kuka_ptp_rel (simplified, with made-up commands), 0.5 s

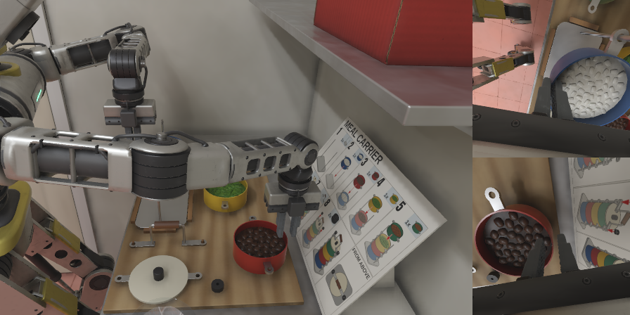R joints 90 31 -103 49 -82 80 -61, 593 -298 80, 0 0 -100, 98 -22 0, 20. L joints 100 11 -86 113 102 -91 -1, 298 -27 198, 0 0 -100, 97 -23 0, 4. Torso joints 388. Base. Camera 262 -791 599, 32 81 -50, 94 -35 4

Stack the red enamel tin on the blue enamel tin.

R: PTP_REL {A1 -2.10, A2 -0.77, A3 -0.17, A4 -1.88, A5 -0.05, A6 -1.76, A7 -1.03}
R: GRIP(0.0)
L: PTP_REL {A1 -8.45, A2 -0.62, A3 -11.04, A4 0.92, A5 -12.85, A6 8.12, A7 1.50}
L: GRIP(0.3)
